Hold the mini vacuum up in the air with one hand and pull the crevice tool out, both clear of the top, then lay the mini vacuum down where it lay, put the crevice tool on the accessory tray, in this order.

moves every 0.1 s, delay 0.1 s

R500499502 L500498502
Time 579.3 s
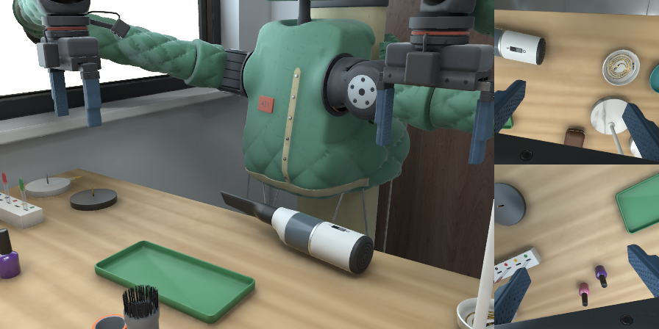C518 R430536435500600500569500428110e378497550 L556537389500600500569500428110e664538419

R502499502500503500500 L500499503500503500500
R505499503501508499500 L498500504500508500500
R510499505501513498500 L496501506500513500500
R516500506501516498500 L493503509500516500500
R522501508501518497500 L490505512500518500500
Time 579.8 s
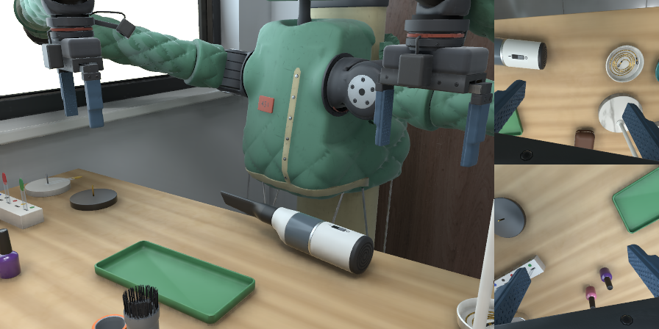C518 R433536436502600501558500419110e378497549 L555538390500600500558500419110e664537419

R527501509502518497500 L488506515500518500500
R531501510502518497500 L486508517500518500500
R532502510501518497460e505497493 L484510518500518500486
R532502510500518497460e505497493 L484511519500518501500
R532502510500518497460e505498493 L484511519500518501500
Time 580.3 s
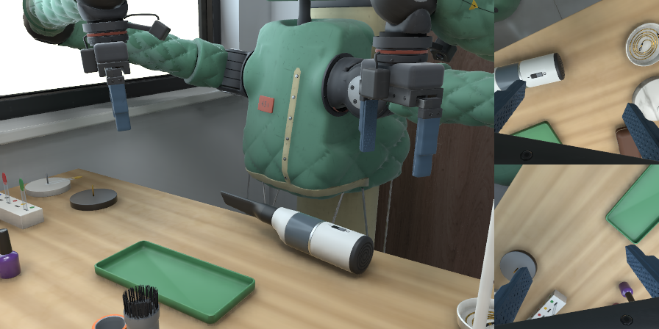C518 R449538440507600502528500404095e380495548 L547543398501600500528500404108e664530419

R532503510501518496466e505499492 L484512518500518500500
R532503510501518496500 L484513518500518500500
R531503510500518497500 L485513518500518501500
R531504509499518497500 L486514517500518501500
R532503509499518496500 L486515517500519501500
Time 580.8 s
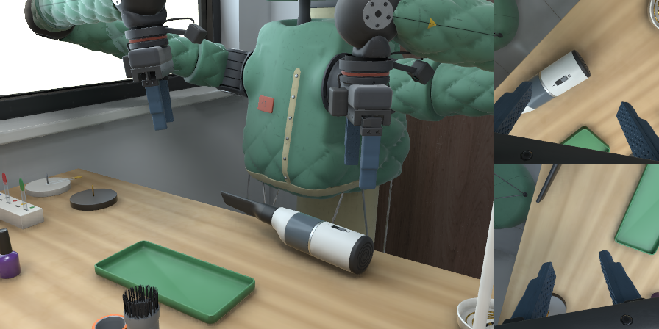C518 R466540445513599499494500400050e382492546 L539551407500600500495500400096e662518419

R532504509499518496500 L486516516500518500500
R531504509499518497500e507495492 L486517516500518500500
R530505509499518497500e508493492 L487517515500518500500
R531506509499518497500e508492492 L489518513500519501500
R530506509499518497500e508493492 L491519511500518501500
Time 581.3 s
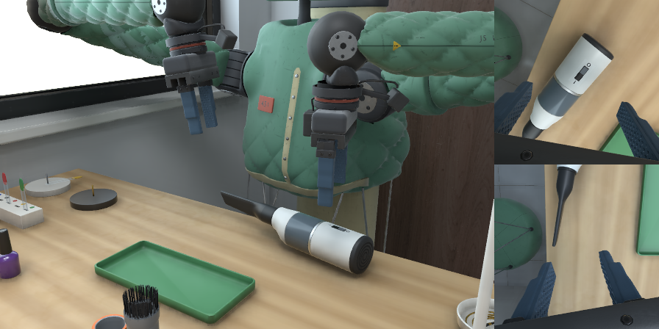C518 R482544449518598492461500408050e385488544 L532561415501600500461500408096e657506418

R527507508498518497500e508493493 L493517509500518500500
R522507506498518497500e507494494 L495513507500518500500
R516505505498517497500e506493496 L496509505500517501500
R510503503498514497500 L498506504500514501500
R505501502499509498500 L499502503500509500500
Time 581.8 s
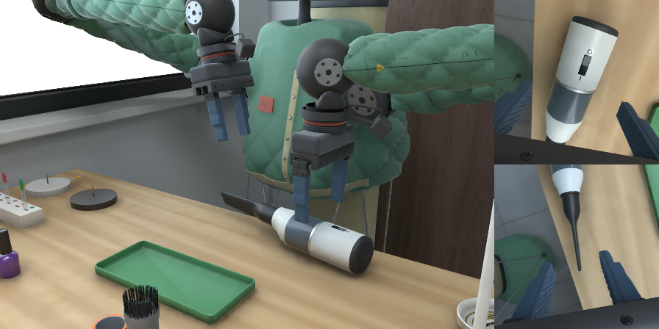C518 R494548451518597484434500425050e389482542 L528569418500600500434500425096e654504416

hold
R500498501499501500500
hold
hold
hold
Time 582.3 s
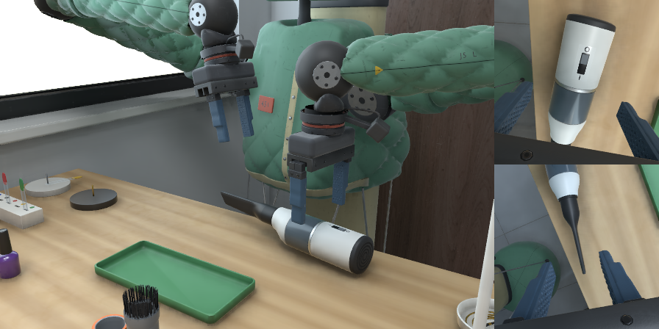C518 R495548451518597481429500429050e389480542 L528570418500600500430500429096e653503416

hold
hold
R499498503 L500497502
L501497503
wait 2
R501498501
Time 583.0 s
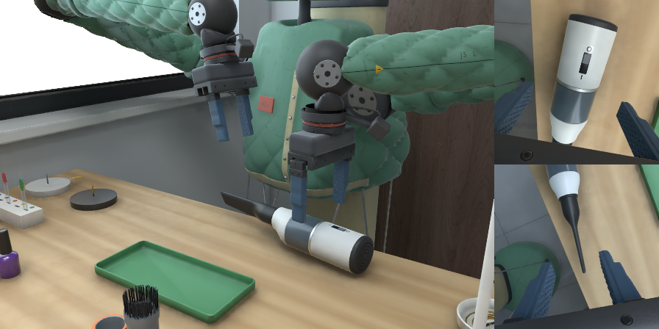C518 R495548452518596481430500429050e389480543 L528569419500600500430500429096e654504416

L500500501500500500488
L500507501500501500500
L500516501
L501527501499501500500e497508495
L501534500e496509494
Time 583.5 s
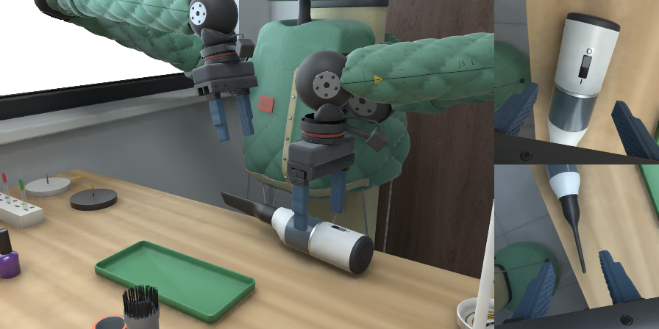C518 R495548452518597481430500429050e389480543 L528575419500600500429500429084e653504415

L500528501e494506494
L500519501e494501495
L500508502e496499497
Le497499498
hold
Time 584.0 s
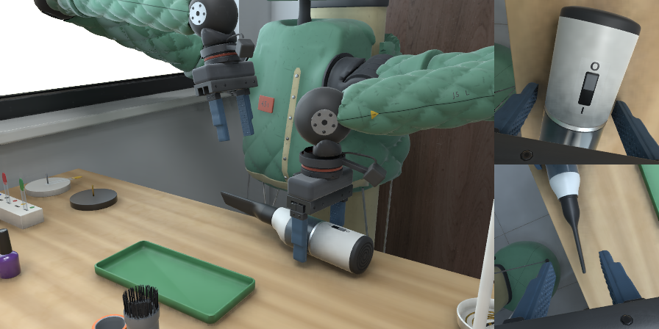C518 R495548452518597481430500429050e389480543 L528586419500600500429500430084e652507413

L500498501500500500460
L500498501500500500460
L501498501500500500460
L501498501500500500460
L500498501500500500460
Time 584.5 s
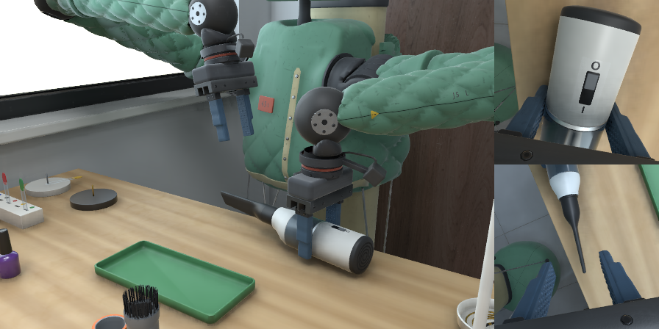C518 R495548452518597481430500429050e389480543 L528586419500600500429500430059e652508413

L500498501500500500490
L500498501500500500490
L500498501500500501490
hold
L501498502500500500500
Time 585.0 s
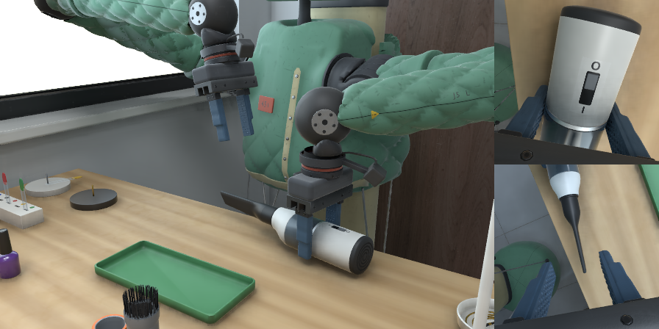C518 R495548452518597481430500429050e389480543 L528586419500600500429500430060e652508413

hold
L500498501
hold
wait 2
L500493502
L500486502
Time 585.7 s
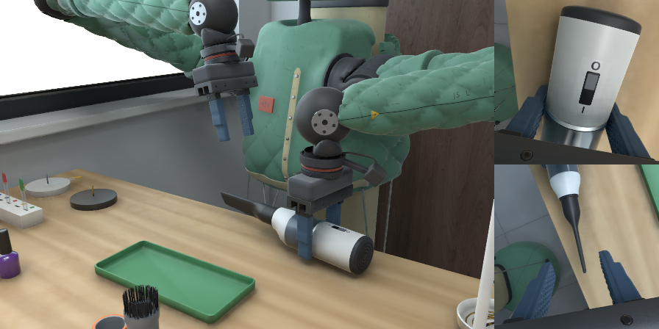C518 R495548452518597481430500429050e389480543 L528586418500600500429500430060e652508413

L500473501
L501462501
L500458502
L500459501
L500469501
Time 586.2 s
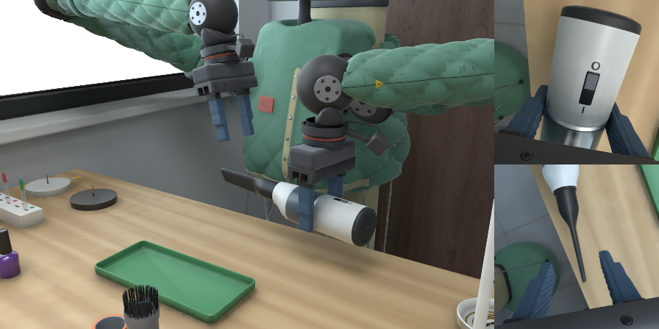C518 R495548452518597481430500429050e389480543 L528570419500600500429500430060e654504416

L500480501
L500490501
hold
hold
R502503501500500500483
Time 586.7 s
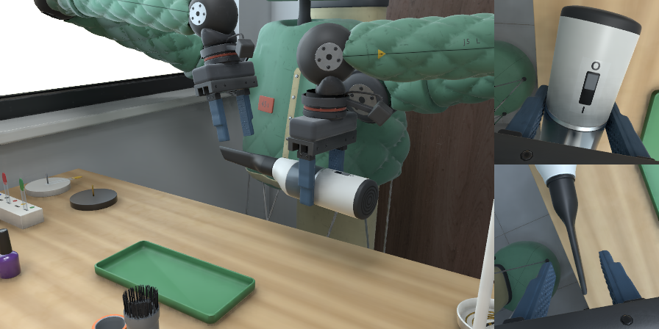C518 R495548452518597481430500429050e389480543 L528564419500600500429500430060e654502416

R504509500
R505517498501500501500
R505521497 L501497501
R505519498
R503512499
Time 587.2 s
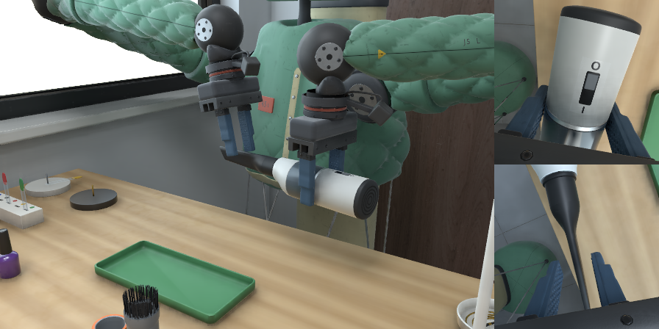C518 R497556450518597483430500429033e390483539 L529564418500600500429500430060e654503416

R501504500
hold
L500497502
R500499502500501500466
hold
hold
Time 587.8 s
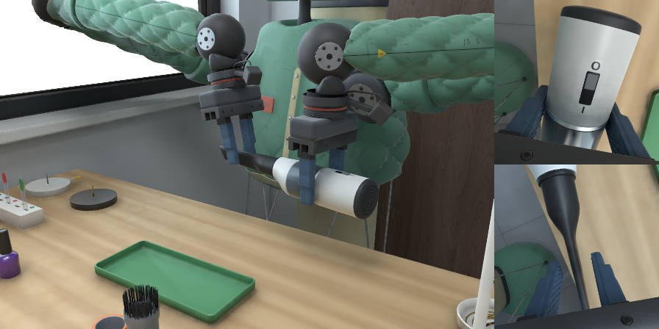C518 R498558450517597483429500430033e391484537 L529564419500600500429500430060e654503417

R500498501
hold
hold
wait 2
R498499504
R496499506
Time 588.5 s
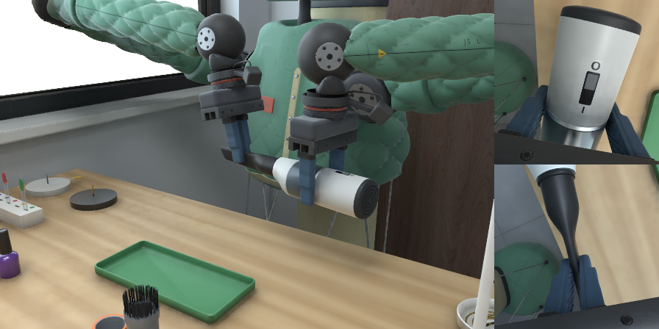C518 R498558450517597483429500430008e391484537 L529564419500600500429500430060e654503417

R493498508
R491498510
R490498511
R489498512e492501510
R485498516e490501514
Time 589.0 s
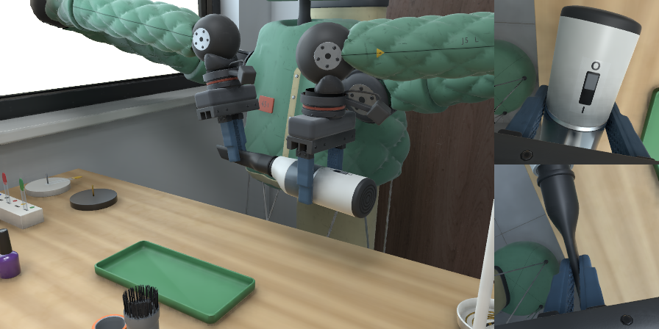C518 R495558452518597482429500430008e388485540 L528563419500600500429500430060e654502416

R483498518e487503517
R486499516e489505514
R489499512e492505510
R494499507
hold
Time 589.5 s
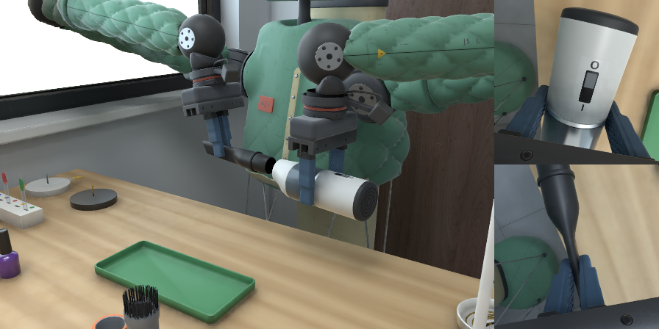C518 R488558460518597482429500430008e383484549 L528564419500600500429500430060e654503417

hold
R498499494500498500500 L500505501
R494499485499497499500 L500514501
R489499472499497499500 L500528501
R485500461499497500500 L500538500e494510493
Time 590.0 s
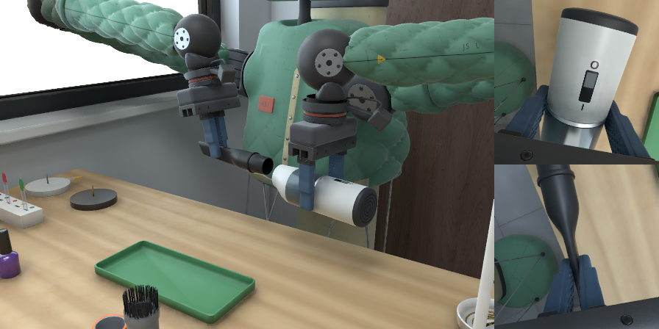C518 R486558455519597483431500428008e383488547 L528568419500600500429500430060e654504416

R484502454499496500500 L500536500
R483503451499496500500e509517475 L501527501
R483504452499496499500e509519475 L501516502
R483505454498496499500e510519475 L500508503
R482508454498496500500e512521473 L500502502
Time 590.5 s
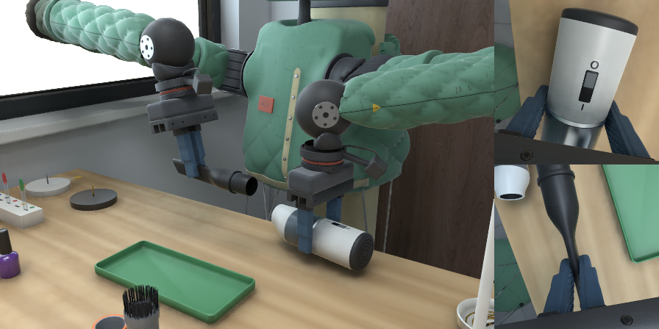C518 R478560432521597484436501423008e386494538 L528584418500600500429500430060e653508414

R483510454499496500500
R484514455499496500500
R486516460498497500500
R490513471498497500500
R493508483499497500500
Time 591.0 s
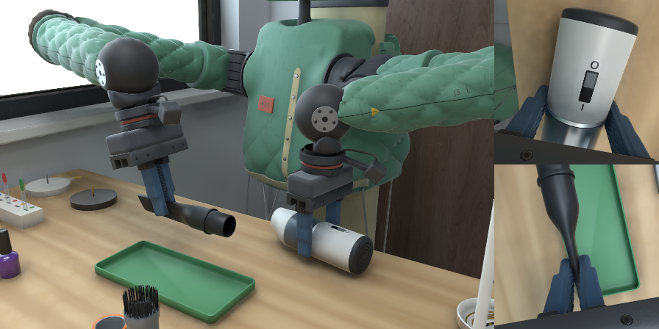C518 R469567408523596484442501419008e392505525 L528585418500600500429500430060e652507414

R497503493
hold
hold
hold
L500497501
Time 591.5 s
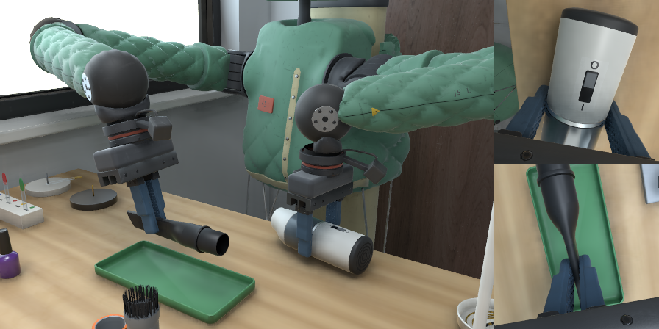C518 R467570403523596484444500417008e393508523 L528585418500600500429500430060e652508414

hold
R500498501
hold
L501499501500500500530
hold
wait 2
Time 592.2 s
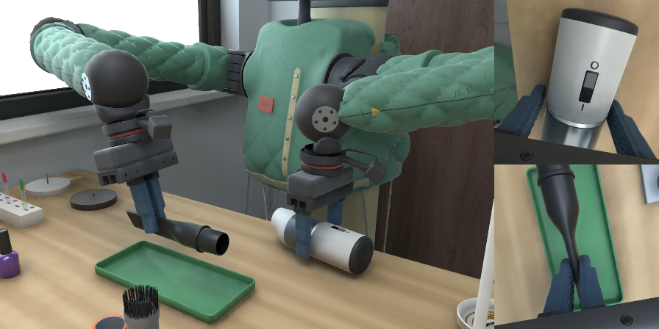C518 R467570403523596484444500417008e393508523 L528585418500600500429500430079e652508414

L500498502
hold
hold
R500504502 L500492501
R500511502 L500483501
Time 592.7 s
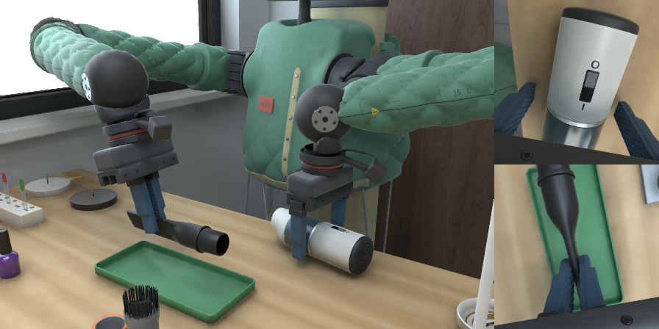C518 R467570403523596484444500417008e393508523 L528585418500600500429500430090e652508414

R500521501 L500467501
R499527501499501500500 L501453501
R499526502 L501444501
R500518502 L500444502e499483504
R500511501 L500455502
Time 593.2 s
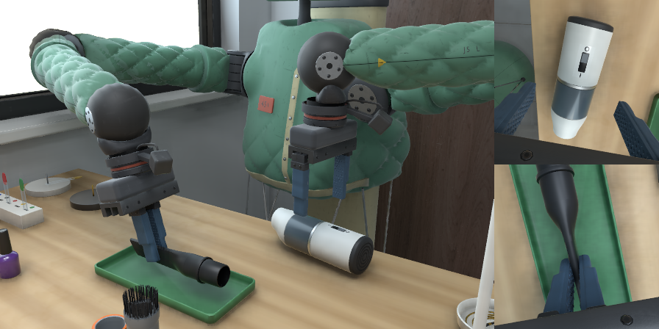C518 R466582403523596484443499418008e392514522 L528564418500600500429500430090e654504416

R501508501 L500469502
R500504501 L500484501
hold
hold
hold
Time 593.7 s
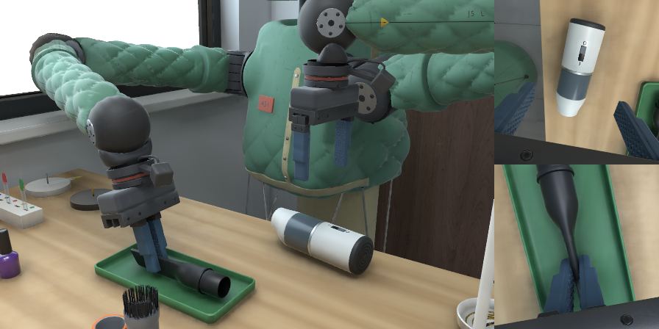C518 R466586403523596483443499418008e392516522 L528553418500600500429500430090e654499418

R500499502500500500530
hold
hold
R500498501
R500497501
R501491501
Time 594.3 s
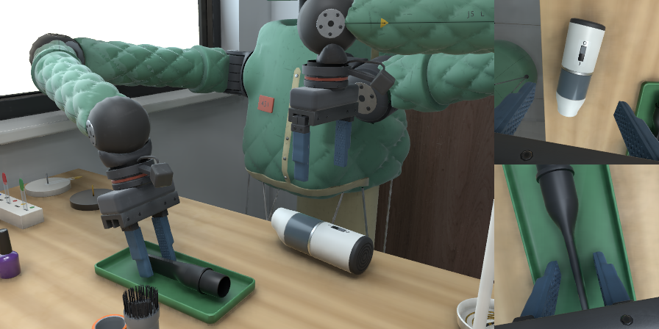C518 R466586403523596483443500418038e392516522 L528553418500600500429500430090e654499418

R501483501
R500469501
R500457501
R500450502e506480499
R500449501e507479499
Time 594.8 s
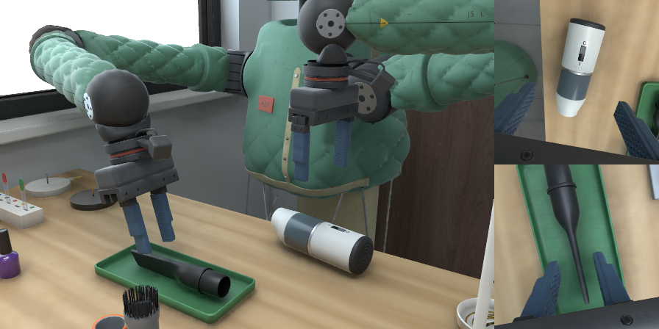C518 R466574403523596483443499418038e392510523 L528553418500600500429500430090e654499418

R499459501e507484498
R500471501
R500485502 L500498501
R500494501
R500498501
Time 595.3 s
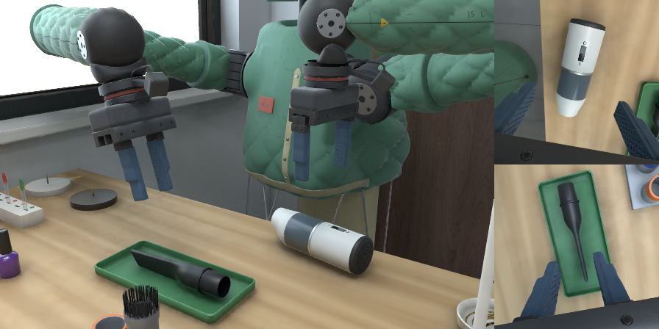C518 R466556403523596483443499418038e394501524 L528553418500600500429500430090e654499418

hold
hold
hold
hold
hold
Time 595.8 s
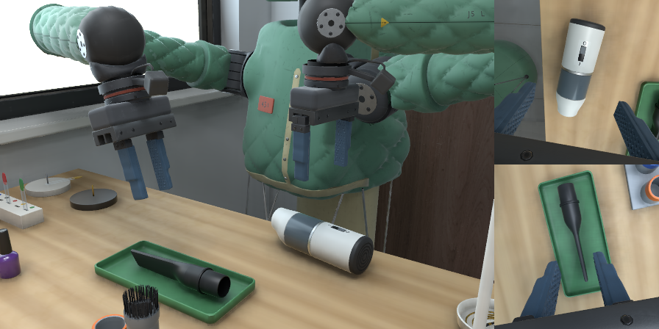C518 R466556403523596483443500418038e394501524 L528553418500600500429500430090e654499418

hold
hold
hold
hold
hold
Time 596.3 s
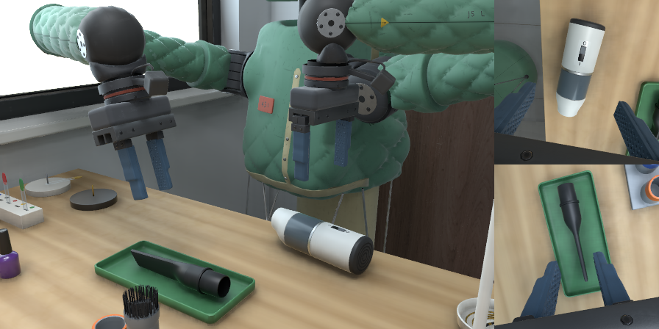C518 R466556403523596483443500418038e394501524 L528553418500600500429500430090e654499418

done
